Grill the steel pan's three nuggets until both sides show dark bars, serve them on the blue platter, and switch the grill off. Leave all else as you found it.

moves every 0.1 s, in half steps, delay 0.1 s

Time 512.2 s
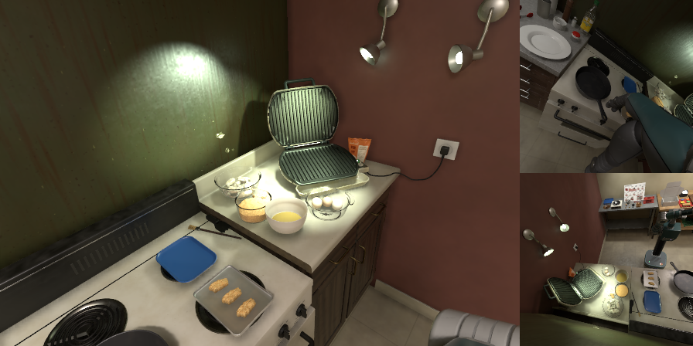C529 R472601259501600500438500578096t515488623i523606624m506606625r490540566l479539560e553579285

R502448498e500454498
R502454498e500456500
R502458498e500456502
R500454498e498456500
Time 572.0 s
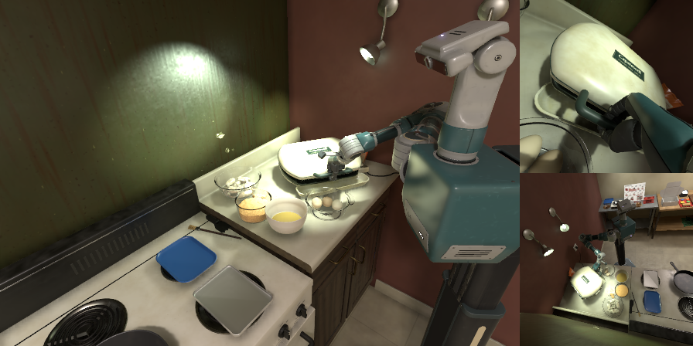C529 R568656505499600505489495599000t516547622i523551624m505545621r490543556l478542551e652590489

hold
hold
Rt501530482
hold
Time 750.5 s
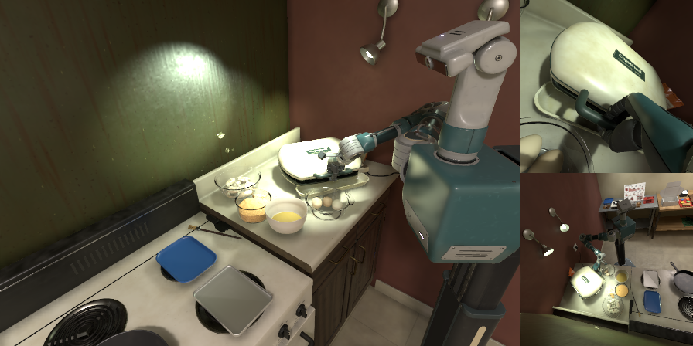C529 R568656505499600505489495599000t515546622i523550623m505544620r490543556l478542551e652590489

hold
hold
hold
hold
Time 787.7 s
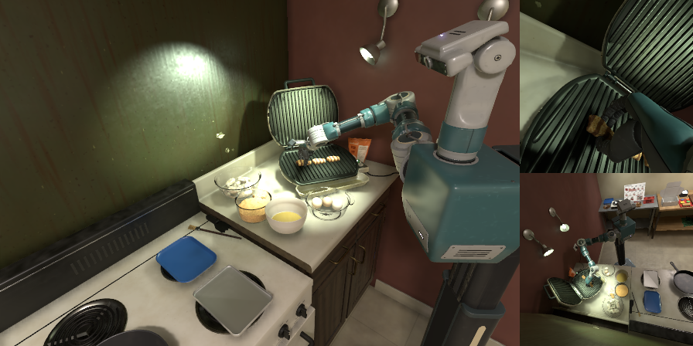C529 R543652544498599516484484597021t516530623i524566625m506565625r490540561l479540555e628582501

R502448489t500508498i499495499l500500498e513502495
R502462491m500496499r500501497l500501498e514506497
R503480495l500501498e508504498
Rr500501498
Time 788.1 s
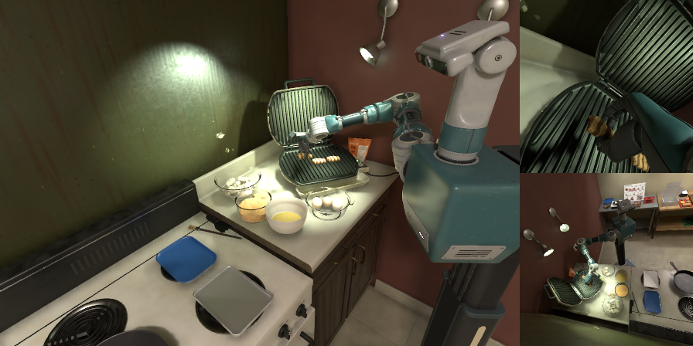C529 R543644542498599516484484597020t515530623i523565625m507565625r490541558l479540552e631583501

Rt501508498l500501499
Rr499501499
R499498496l500501499
R497494495502494502500r499501499
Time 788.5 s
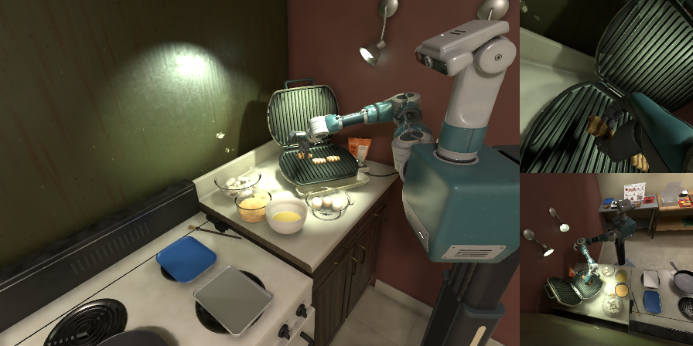C529 R543644542498599516484484597020t515530623i523565625m507565625r490542557l478542551e630583501

R489492488502484502500t501508498m499496498r500501499
R469488470502474502500
R444488451500468502500m500496499
R419492434500468502500m500496499
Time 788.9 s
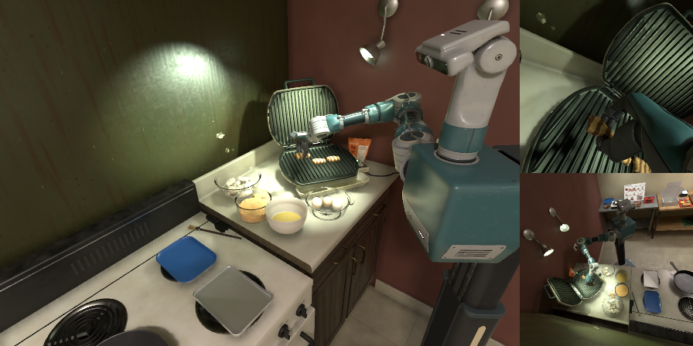C529 R535642536494599516467483593019t515530623i523565625m506564624r490542556l478542551e630583501

R410496428500472502500r500501500
R407496425502476502500
R409498424502478502500
R409498424500478502500
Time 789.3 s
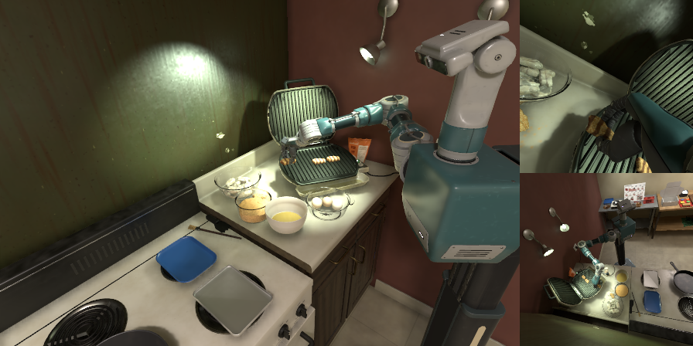C529 R516642521490598516452482586019t515530623i523565625m506564625r490543556l478542551e617586505

R409498426500478500500
R409498426500478502500
R409498424500480502500
R411498424502480502500
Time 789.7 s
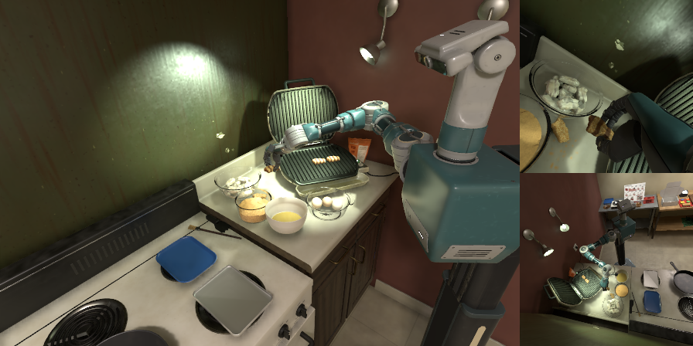C529 R500642509488598514441482579019t515530623i523565625m506564625r490543556l478542551e601591506

R411496426502478502500
R411498426500478502500
R411498426500478502500
R411498426500480502500e415512480
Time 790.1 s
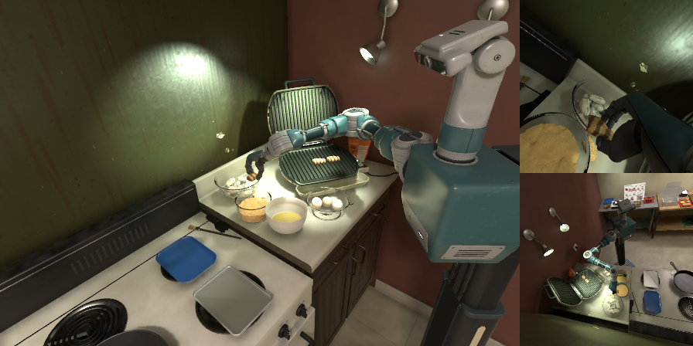C529 R481642494486598513430481569019t515530623i523565625m506564624r490543556l478542551e583596504

R411496426502480502500
R411496426502480502500
R411498424500478502500t501508498
R411498426500478502500
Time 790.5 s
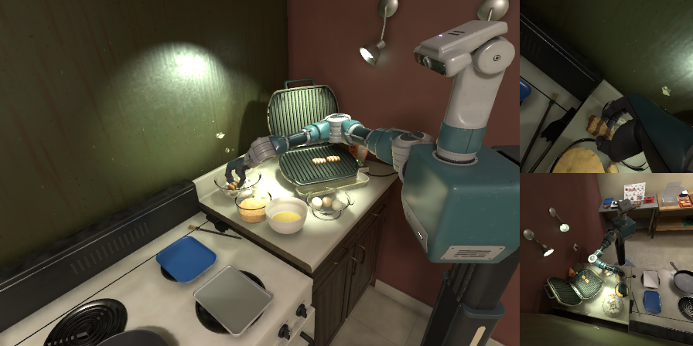C529 R462642479484598511421480558019t515531623i523565625m506564624r490543556l478542551e565599498

R411498426500478502500
R411498426501478504500i500495499e423506452
R411500426501480504500e422500446
R412506428503480503500e427508441
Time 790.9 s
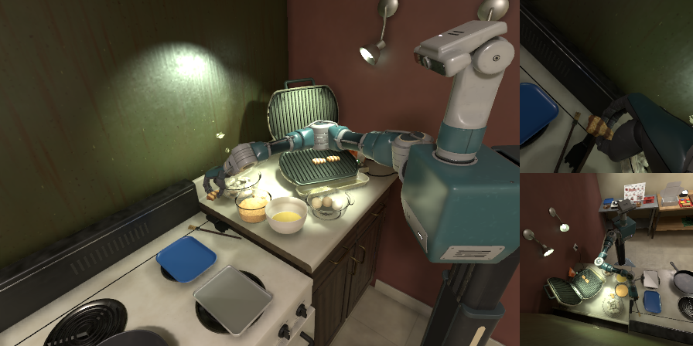C529 R444642465481598509413479545019t515531623i524565625m506564624r490543556l478542551e549600488

R414518427502480502500m500496499e430514434
R417536433500480502500t501509498e435522431
R422552436500480502500e443526429
R432570444500482502500e449532428
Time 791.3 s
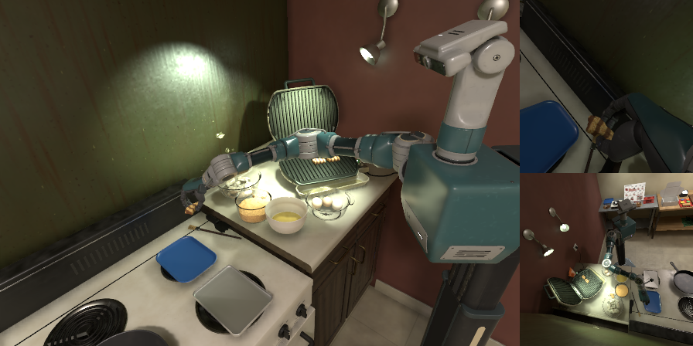C529 R424651449480598507407479531018t515531623i524565625m506564625r490543556l478542551e536603475

R441580450501484504500m500495498e452536427
R454590461501488504500i499495499
R464592469500490502500
R475576479500494502500
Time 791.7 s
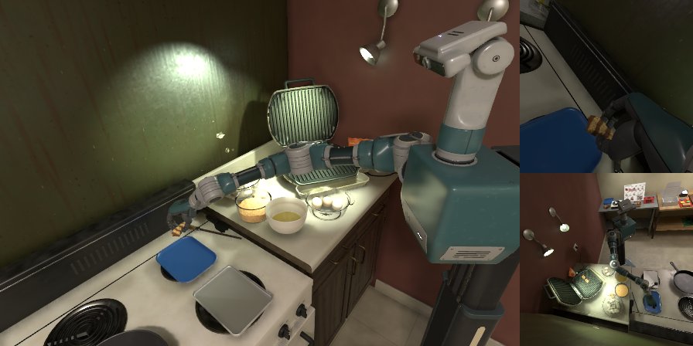C529 R415668442479598505405478523018t515531623i524564625m506563624r490543556l478542551e528611461

R484554485500496502500
R496526493
R502508498
hold
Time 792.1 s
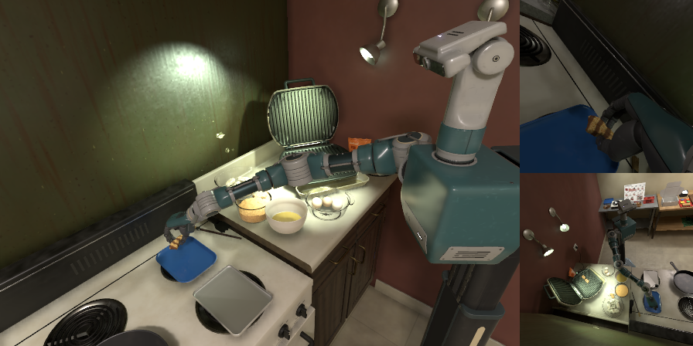C529 R413673441478597505405477521018t515531623i524564625m506563624r490543556l478542551e526614455

hold
hold
hold
R505498497
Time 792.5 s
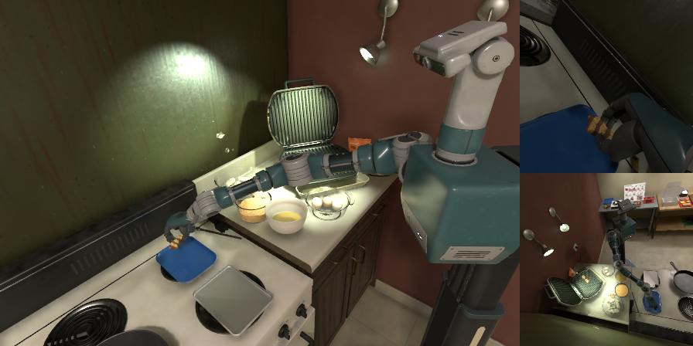C529 R413674441478597505405477522018t515531623i524564625m506563624r490543556l478542551e526614455

hold
hold
hold
R506520499
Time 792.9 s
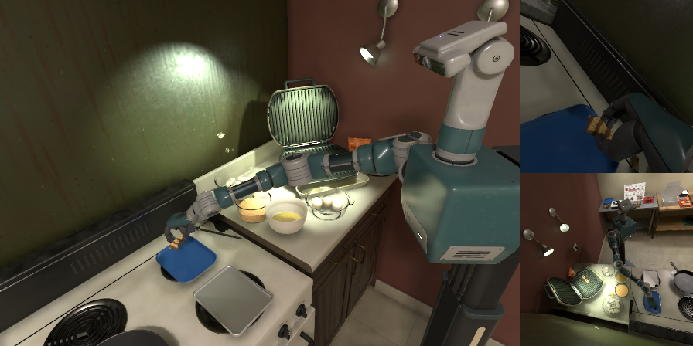C529 R413674441478597505405477522018t515531623i524564625m506563624r490543556l478542551e526614455

R508540498
R507548496
R503534497
R503518497
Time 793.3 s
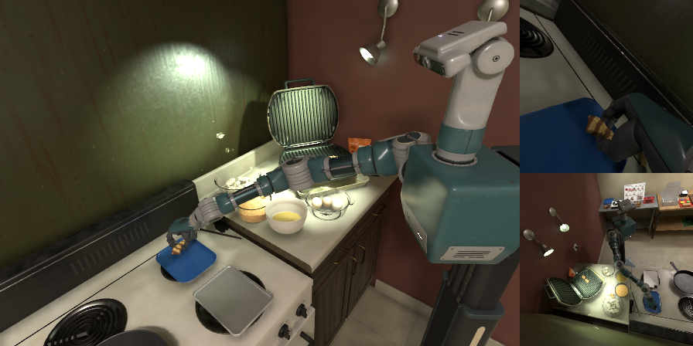C529 R414682441478597505405478522018t515531623i524564625m506563624r490543556l478542551e527618453

R503504497
hold
hold
Rt500507498i500497499m500497499l500500501
Rt500500499i500502500m500502500r500500503l501499503
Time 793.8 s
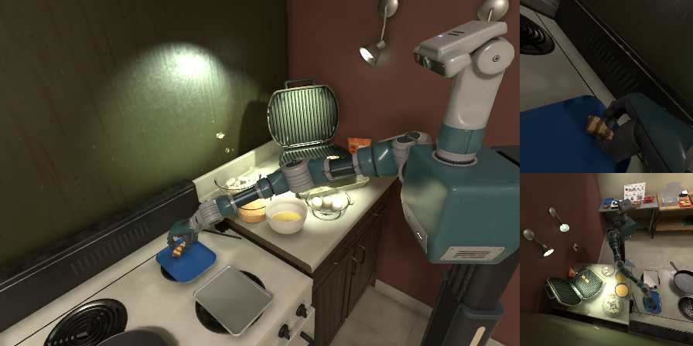C529 R414683441478597505405477522018t515531623i524564625m506563624r490543556l478542551e526619452

Rt500492501i500508500m500509501r500496506l501498507
Rt500489501i500509500m500510501r500496507l500498504
Rt500490501i500508500m500508500r500498506l500499502
Rt500494500i500503500m500504500l500500502
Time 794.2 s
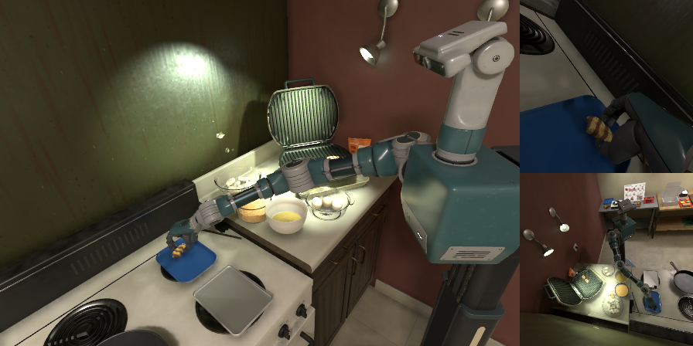C529 R414683441478597505405477522037t515522624i524574625m507573625r490539563l478539556e526619452

Rt500496500m500501500
R504500499r500500501
R504498499r500500501l500500502
R504494499
R503482497
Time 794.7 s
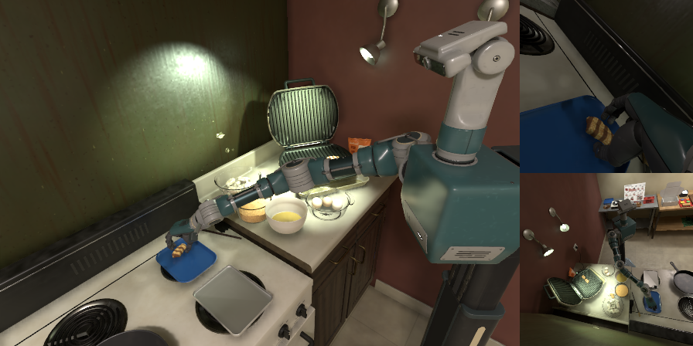C529 R414682441478597505405477522040t515520624i524574625m507575625r490540566l478539559e526618452

R503468497
R511446502500502500500t500501500e502472528
R523428511500504500500
R537412520500508500500
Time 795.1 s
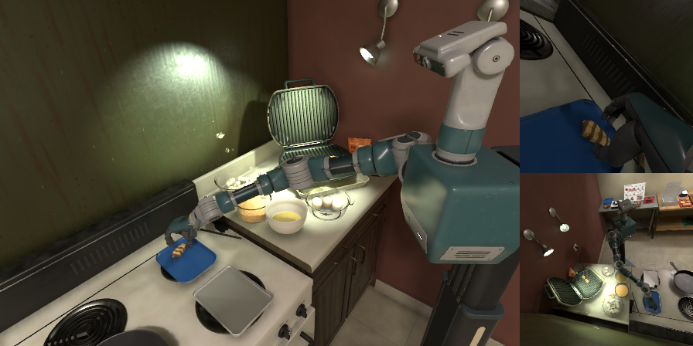C529 R414675441478597505405477522041t515518624i524574625m507575625r490540566l478539559e528614459

R545404527500512498500
R552400531500514498500
R560406538500514498500e535458564
R570418546500516498500e544462566
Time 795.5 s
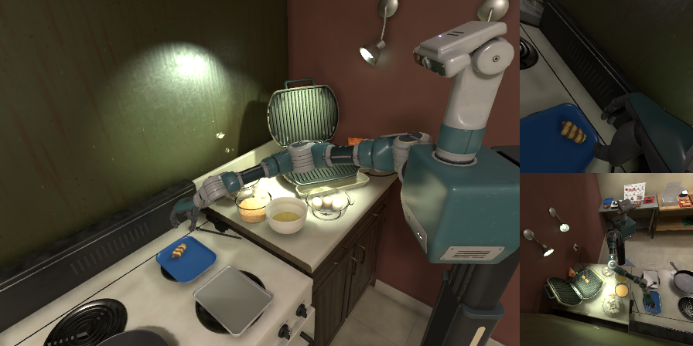C529 R424656447478597507407477530040t515519624i524574625m507574625r490540566l478539559e535606473

R580434552500518498500e552468566
R587450556500518498500e558476565
R592464561499518496500
R597480564499518496500
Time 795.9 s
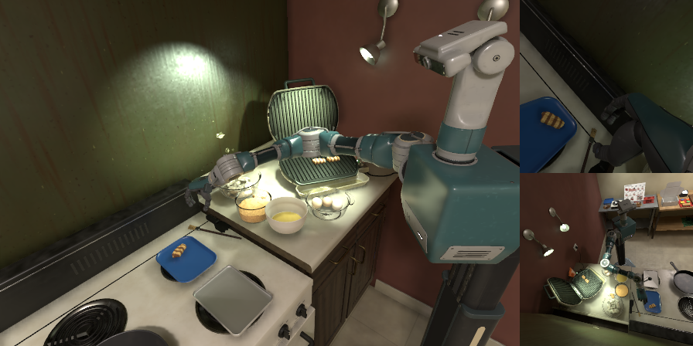C529 R439643459480597509412478541040t515519624i524574625m507574625r490540566l478539559e547601487

R599492566499520496500
R599498566500520498500
R597500566500518498500
R597502566500518498500
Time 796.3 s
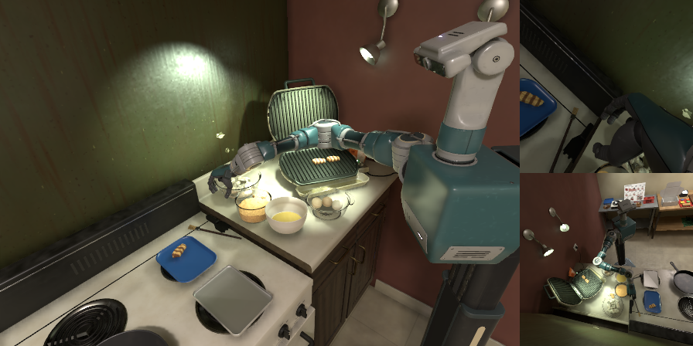C529 R459641472482598511418479553040t515519624i524574625m507574625r490540566l478539559e563599497

R597502566500518498500e591482539
R597498566498518498500
R597498566500518498500
R597500566500518498500
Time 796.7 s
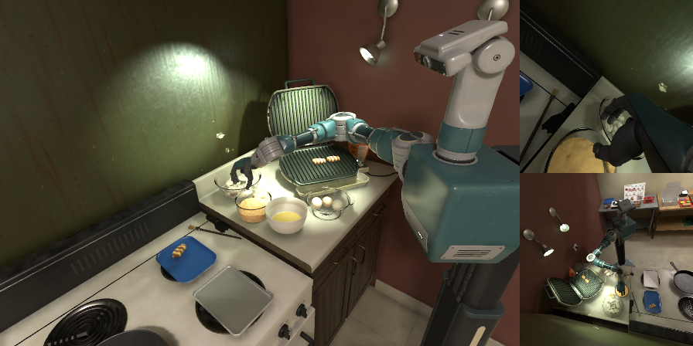C529 R478642486484598512425480563040t515519624i524574625m507574625r490540566l478539559e582596504

R597500564500520498500
R597500566500520498500
R597500564500518498500
R597498566500518498500
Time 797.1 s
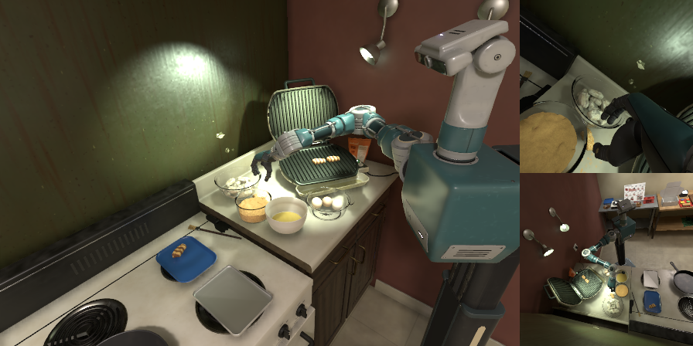C529 R500642502487598514435481573040t515519624i524574625m507574625r490540566l478539559e601591506

R597498566500518498500
R597498566500518498500e591476487
R597498564498518498500
R597498564498518498500
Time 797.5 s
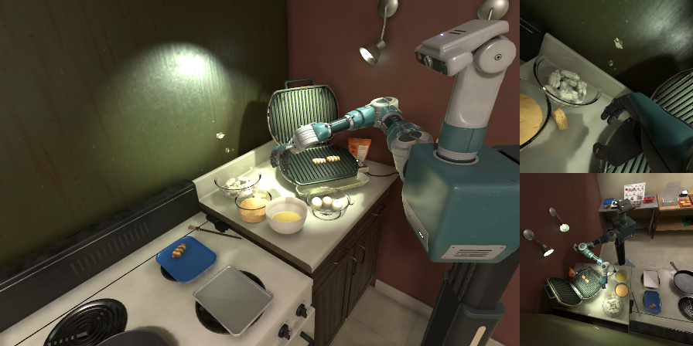C529 R519642515489598515444482581040t515519624i524574625m507574625r490540566l478539559e620586504

R597498566500520498500
R597500566500520498500
R597500566500518500500
R597500566500518500500e572484465
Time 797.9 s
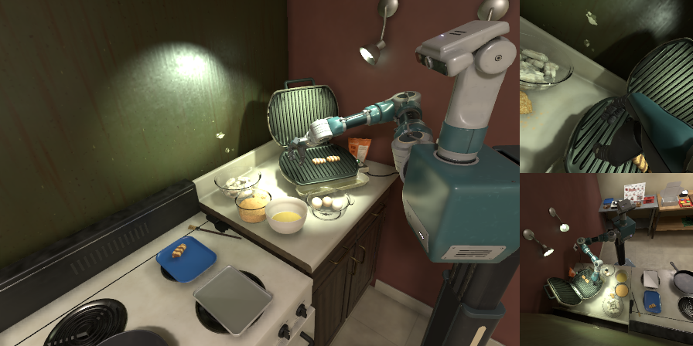C529 R536642527492599515454483587040t515519624i524574625m507574625r490540566l478539559e636580498

R597500566500520498500e560484466
R593502565500522498500e549488470
R591506565500524498500
R574508553500524500500
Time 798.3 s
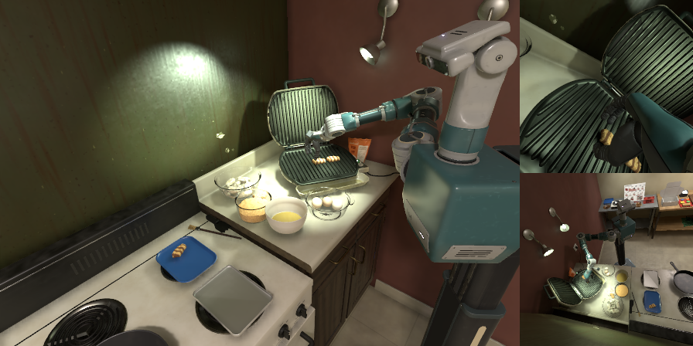C529 R556642541495599516466484593040t515519624i524574625m507574625r490540566l478539559e647577491

R549512534500522498500
R522510515502516498500
R503506503
hold
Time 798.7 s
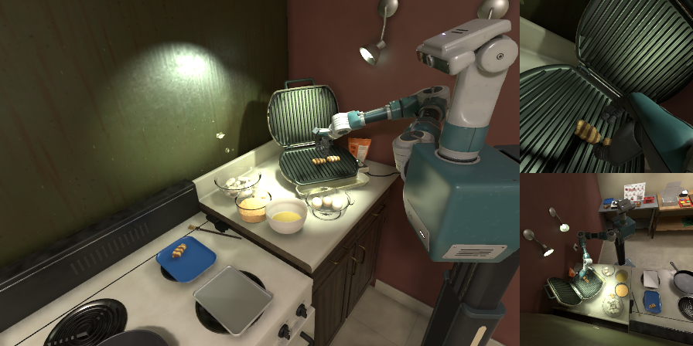C529 R565644548498599516479484596040t515519624i524574625m507574625r490540566l478539559e648577491

hold
hold
hold
hold
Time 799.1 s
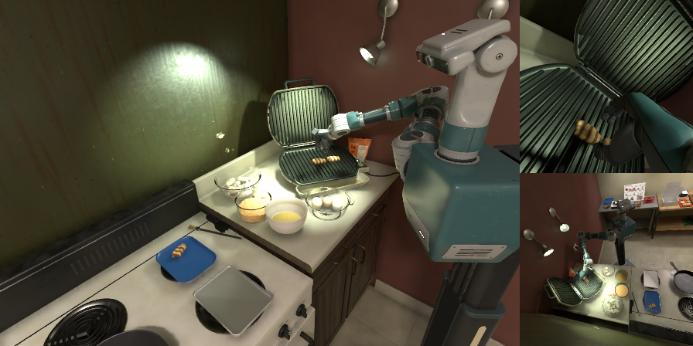C529 R565645548498599517479483596040t515519624i524574625m507574625r490540566l478539559e648577491

R496500499
hold
hold
hold
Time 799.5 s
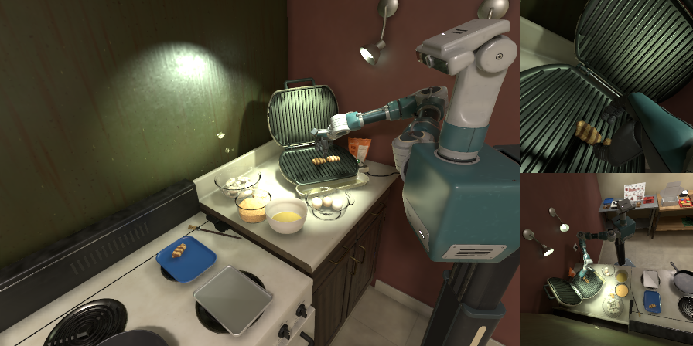C529 R564645548498599516479483596040t515519624i524574625m507574625r490540566l478539559e648577491

R491524498t500498500i500502500m500502500
R485548497
R486560501
R493552504
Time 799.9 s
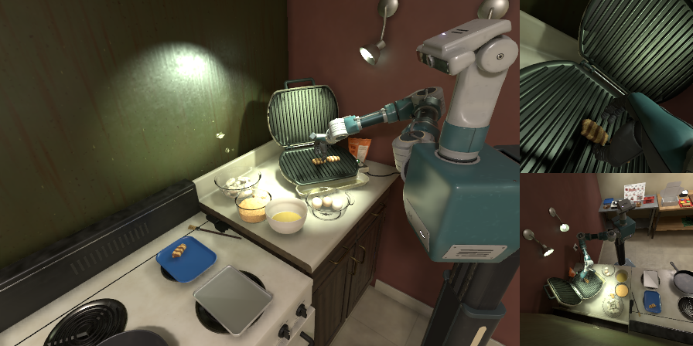C529 R562654549498599516479484596044t515517624i524576625m507576625r490540566l478539559e644579493

R498532502
hold
hold
hold
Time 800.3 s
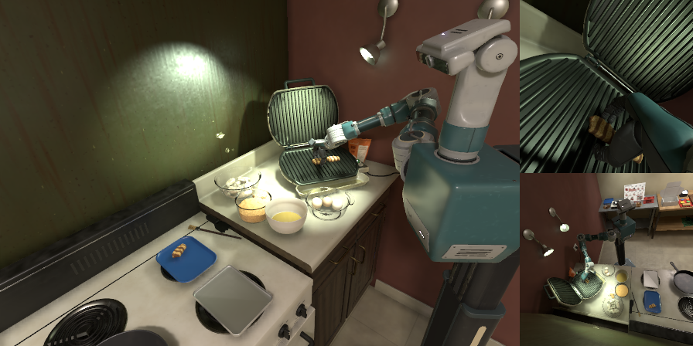C529 R562656549498599516479483596044t515518624i524576625m507577625r490540566l478539559e643579494

Rt500503500i500498500m500497500
Rt500508500i500492500m500491500
Rt500512500i500488500m500488500
Rt500509500i500493500m500496500
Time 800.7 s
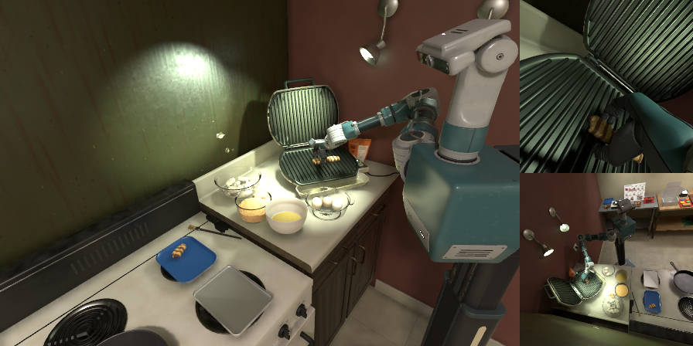C529 R562656549498599516479484596032t515522624i524569625m507569626r490540566l478539559e643579494

Rt500505499i500499500m500498499r500500499
Rt500510498i499497499m499495498r500500497l501500498
R500500498t501513497i499495499m499493498
R499492496r500500497l501501497
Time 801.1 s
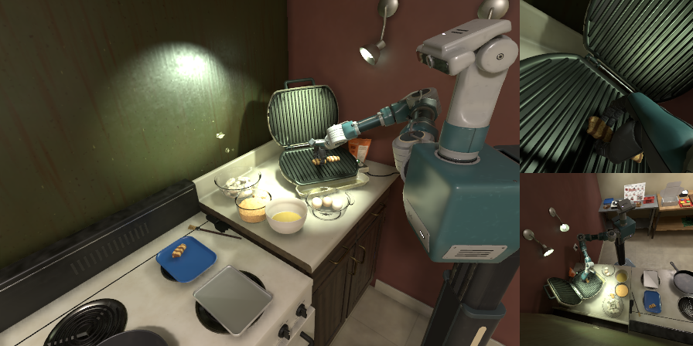C529 R562656549498599516479484596024t515527624i523566625m506566625r490540564l479540558e643579494

R499480496i500496499m500495499r500500497
R500462492500500500500i500495499r500500497l500500498
R501450487t500508498r500500497l500500498
R501448487t500509498m500495498r500500497l500500498e512500491
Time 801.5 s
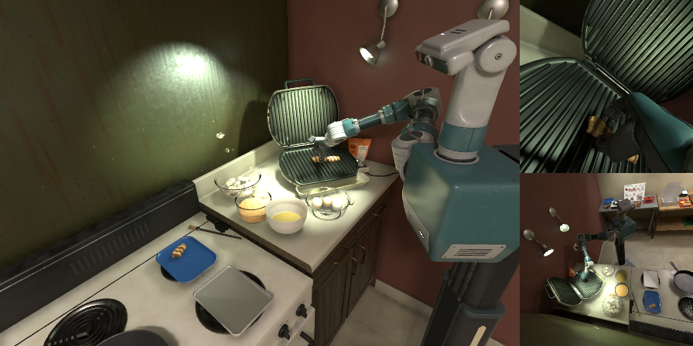C529 R562649548498599516479484596020t515529623i524565625m506564625r490540560l479540555e645578493

R500454490l500501498
R499472494i499495499m500495498r500501498l500501498
R502488498t501509498r500501498l500501498
Rm500495499l500501498
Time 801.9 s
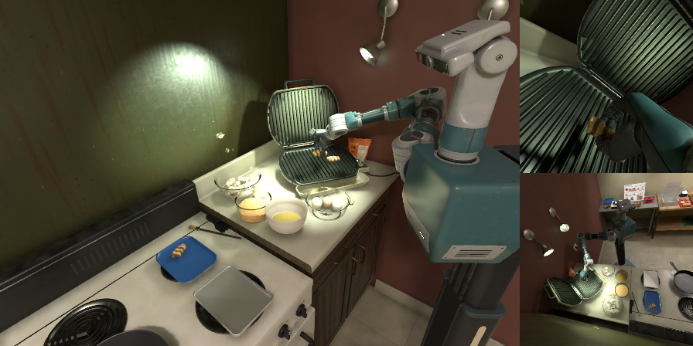C529 R563644547498599516479484596019t515530624i523564625m506564625r490541557l478541552e647578492

Rr500501499
Rt501509498m500494499
Ri499495499r499501499
R495496495500496500500t501510498r499501499
R490492492500488498500r499502499
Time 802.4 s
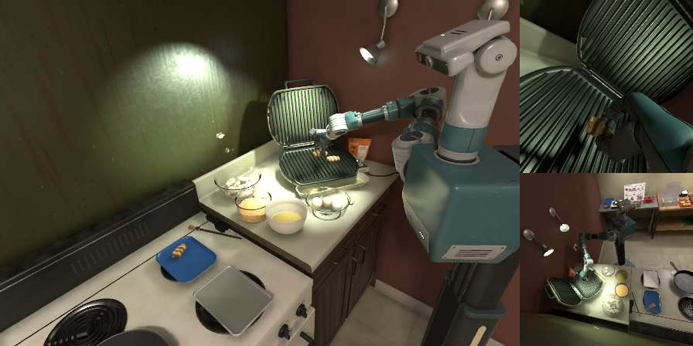C529 R562644547498599516478484596018t515530624i523564625m507563625r490542556l478542551e647578492

R471488474498480498500t501509498i500495499
R443488449495474497500t500507498i500496499r500501500
R418490430495472497500t500505499m500496499r500500501
R409496424497476497500t500504499i500497499m500497499r500499502l501499501
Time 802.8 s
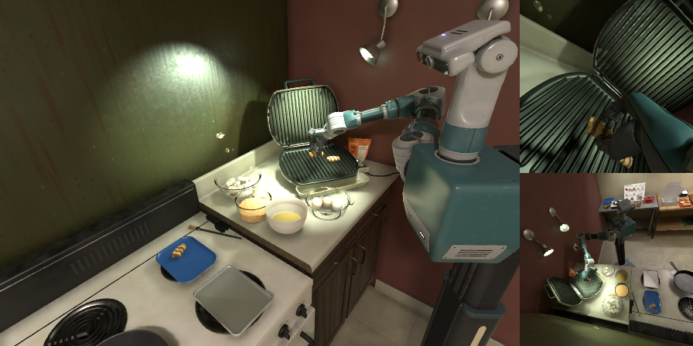C529 R553642538497599513463487592018t515530624i524563625m507563626r490543556l478542551e644578494

R406498423498480498500t500503499i500498499r500499503l501499502
R406498421498482498500t500503499i500498500r500499503l501498503
R406498421498482498500m499498499r500499504l500499503
R408500421498482498500l500499503
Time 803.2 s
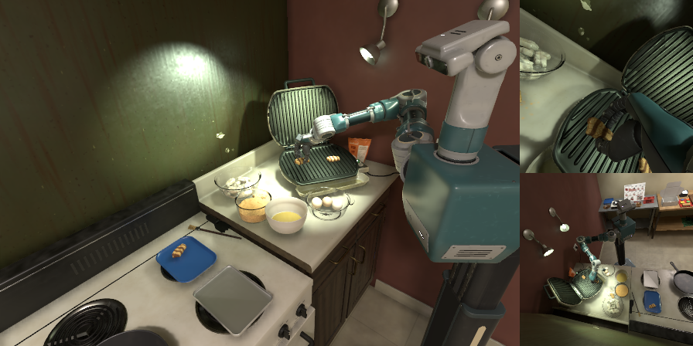C529 R534642523497599511451489586021t515527624i524564626m507563626r490541560l479540554e630581501

R408498422498482498500m500497499
R408498422498484498500m500497499
R408498422498484498500r500500501
R408500421498484498500
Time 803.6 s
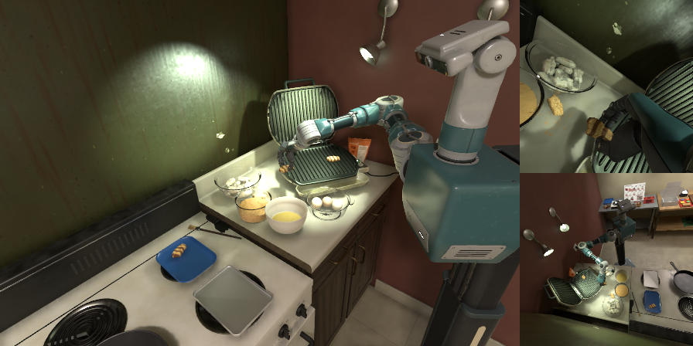C529 R515642508497600509441491580021t515527624i524564626m506563626r490541562l478540556e612587506

R410498422498482500500
R410498422498482500500
R412498422498484498500
R410498420498484498500e396520487
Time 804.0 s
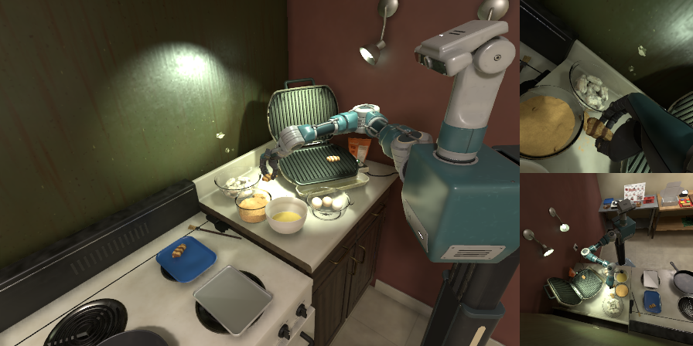C529 R494642490497600507431493572021t515527624i524564626m506563626r490541562l478540556e591594506

R410498422500482500500e397516479
R410496422500482500500
R412498422498484498500
R410496422498484500500
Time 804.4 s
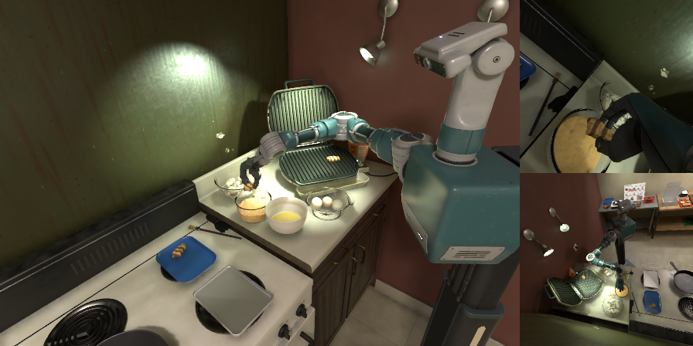C529 R475642475498600505423495563021t515527624i524564626m506563626r490541562l478540556e571598501

R410498422498484500500
R410498422498482500500
R410498422498482498500
R410498422498482500500
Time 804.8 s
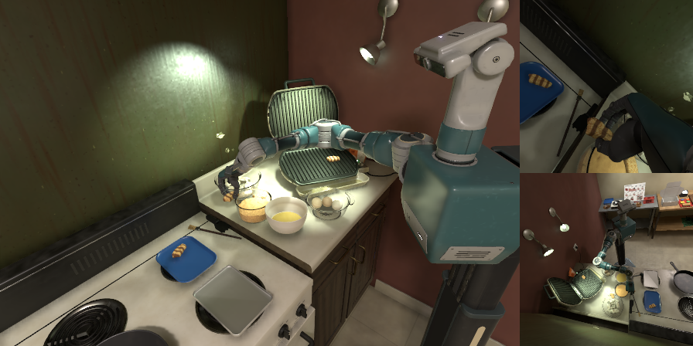C529 R457642460499600503415497553021t515527624i524564626m506563626r490541562l478540556e552600491

R411504424498484500500e421504434
R413514424498484500500e424500429
R416528427498484500500
R420544430498484500500
